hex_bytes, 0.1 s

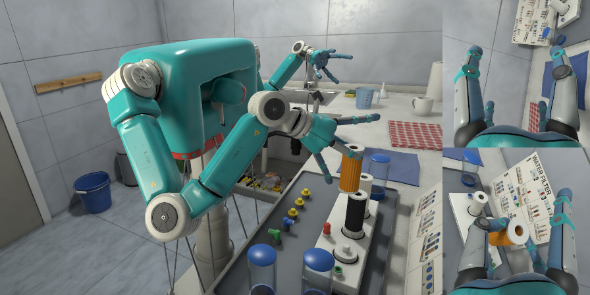R 262 278 568, 85 52 7, 8 0 -100, 34, tips 0 -24 122, 82 0 119, 0 24 122, -83 0 119. L 434 205 1174, 39 23 -89, -87 41 -27, 126, tips 0 73 123, 73 0 123, 0 -73 123, -73 0 123. Base. Camera 566, -3 40 91, 100 7 0

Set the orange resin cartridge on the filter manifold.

7218B08407B780682AD90800800800800800800800800800800800800800800800800800800000800800800800800800800800800800800800800800800
